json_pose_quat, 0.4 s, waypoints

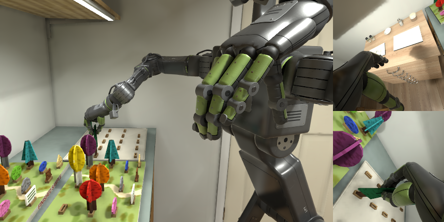R 473 -392 960, -1 -42 -91, 94 -30 13, 2, tips 15 37 125, 24 53 126, 6 55 125, -10 40 66, -21 39 59. L 358 360 1204, 0 0 -100, -100 0 0, 96, tips 15 12 123, 21 -106 124, 4 -106 125, -13 -107 122, -28 -104 102. Base. Camera 553 587 1282, -36 -90 -24, -93 37 2
{"right": {"position": [0.473, -0.392, 0.960], "rotation": [0.173, 0.796, 0.565, -0.127], "gripper": 0.002, "thumb": [0.015, 0.037, 0.125], "index": [0.024, 0.053, 0.126], "middle": [0.006, 0.055, 0.125], "ring": [-0.010, 0.040, 0.066], "little": [-0.021, 0.039, 0.059]}, "left": {"position": [0.358, 0.360, 1.204], "rotation": [0.000, 0.707, -0.707, -0.001], "gripper": 0.096, "thumb": [0.015, 0.012, 0.123], "index": [0.021, -0.106, 0.124], "middle": [0.004, -0.106, 0.125], "ring": [-0.013, -0.107, 0.122], "little": [-0.028, -0.104, 0.102]}, "base": [0.000, 0.000, 0.000]}

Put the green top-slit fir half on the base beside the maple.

{"right": {"position": [0.473, -0.392, 0.968], "gripper": 0.001, "thumb": [0.020, 0.074, 0.103], "index": [0.019, 0.033, 0.115], "middle": [0.005, 0.037, 0.115], "ring": [-0.010, 0.040, 0.063], "little": [-0.020, 0.039, 0.056]}}
